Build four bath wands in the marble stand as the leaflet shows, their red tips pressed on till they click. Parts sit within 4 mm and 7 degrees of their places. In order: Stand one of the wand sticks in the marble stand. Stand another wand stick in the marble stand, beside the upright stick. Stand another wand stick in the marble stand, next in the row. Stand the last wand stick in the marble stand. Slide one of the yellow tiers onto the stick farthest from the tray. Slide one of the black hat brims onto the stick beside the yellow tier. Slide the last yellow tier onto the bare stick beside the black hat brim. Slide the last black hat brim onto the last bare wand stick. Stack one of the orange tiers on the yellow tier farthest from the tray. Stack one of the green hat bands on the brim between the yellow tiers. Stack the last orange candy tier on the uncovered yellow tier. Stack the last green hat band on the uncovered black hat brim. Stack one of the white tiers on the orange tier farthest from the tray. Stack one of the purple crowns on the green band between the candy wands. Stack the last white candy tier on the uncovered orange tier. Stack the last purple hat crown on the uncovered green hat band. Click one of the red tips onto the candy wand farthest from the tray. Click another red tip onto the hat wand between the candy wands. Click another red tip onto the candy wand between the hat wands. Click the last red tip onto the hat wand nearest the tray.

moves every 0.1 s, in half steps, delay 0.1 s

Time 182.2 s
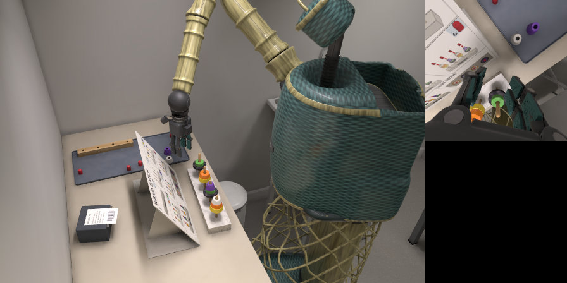C538 R468759566500600500564500576051e502610637

R470544561500534500500
R466546562501536502500e491522514
R463552559501536502500e484530513
R459556555501534502500e478534509
R458554546500530500500e474536504
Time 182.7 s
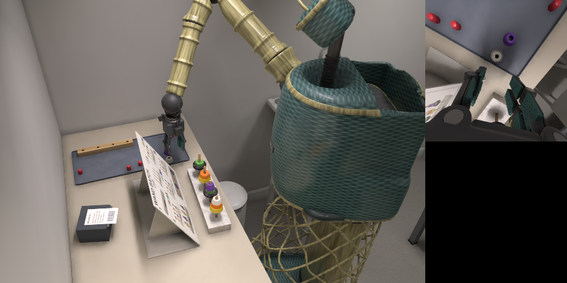C538 R459773583500600500586500551051e499618642

R461548537502526499500e474534499
R471536524503516501500
R484522513501508502500
R493508505501504502500
hold
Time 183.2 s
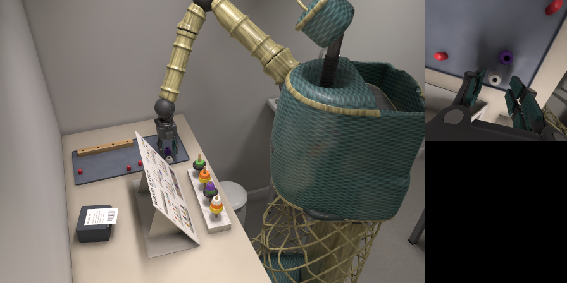C538 R452782589500600500593500538051e494624642

hold
R499512498
R499528498
R500536500e479522491
R500536500
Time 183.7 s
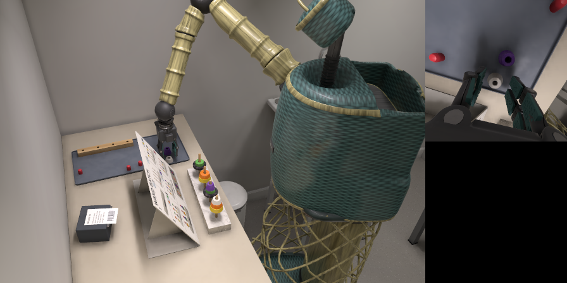C538 R451787589500600500592500538051e491627640

R500526500
R500516500
R501506497
hold
hold
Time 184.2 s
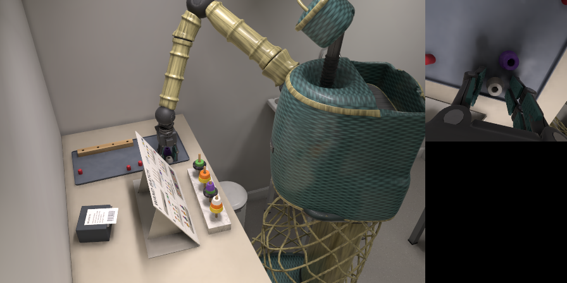C538 R451791589500600500593500538051e488629638

R500500500500500500471
hold
hold
hold
hold
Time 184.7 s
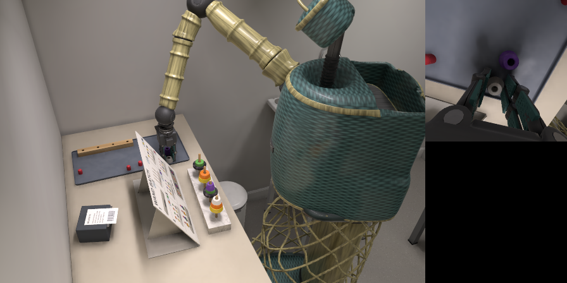C538 R451791589500600500592500538031e488629638

hold
R502478499500498500500
R503454497500494500500e528476521
R511436485500482500500e537468524
R521430472500470500500e538460515
R528436461500464500500e531464507
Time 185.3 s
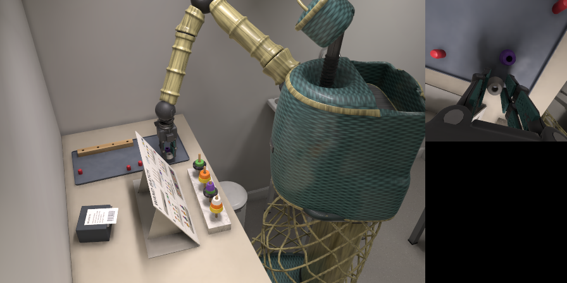C538 R453780587500600500588500547031e496622642

R530446456500462500500e523472504
R531456458500462500500e519476499
R531460458499464498500e516480496
R530460456499464498500e513482495
R529464454502462499500e508484493
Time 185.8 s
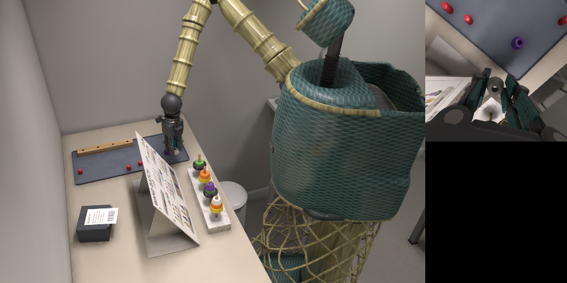C538 R462767576500600500566501575031e501615641

R529468452500462500500
R526470451499464498500
R526474451499464498500
R525476449500462500500e493494483
R525478447500462500500e491496482
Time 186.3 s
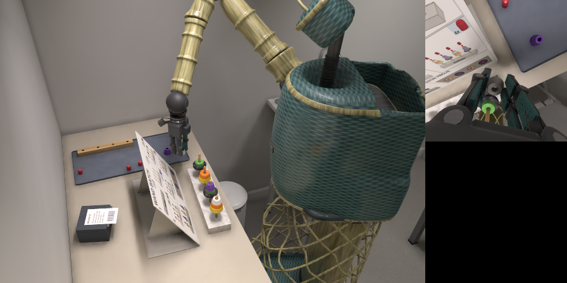C538 R469758563500600500535500594031e501611637

R526480447500464500500e489494478
R530480445500464500500
R534480444499462498500
R538484444499462498500
R540488444498464501500e486496469
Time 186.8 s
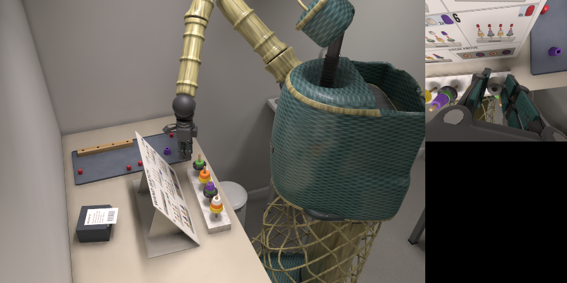C538 R477753548500600501500499600031e498608628

R545492444498466501500e484498465
R546494448499468498500e484496459
R535498458499476498500e487498466
R524500473500486500500e489500478
R513502489e494502491
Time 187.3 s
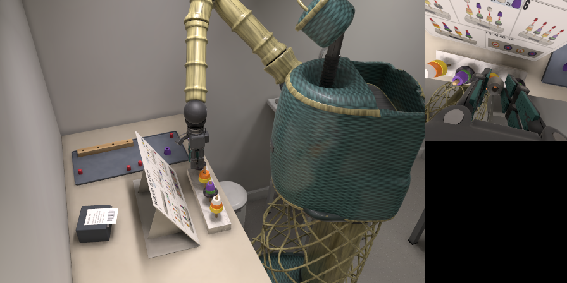C538 R488751535500600501472499596031e494607618

R503500497497498499500e498502501
R500500500e501502502
hold
R503500501
R513502506
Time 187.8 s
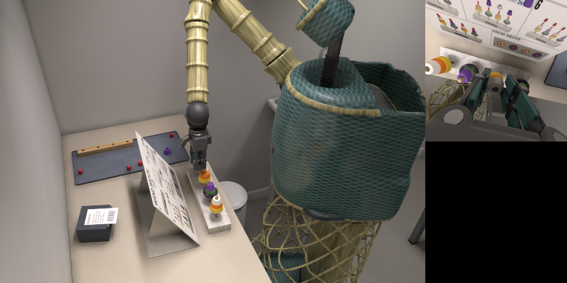C538 R489751534500600500470500595031e494607618

R522506513
R520510514e501500502
R514512509e497504499
R506514504e493506492
R502518499e489508487
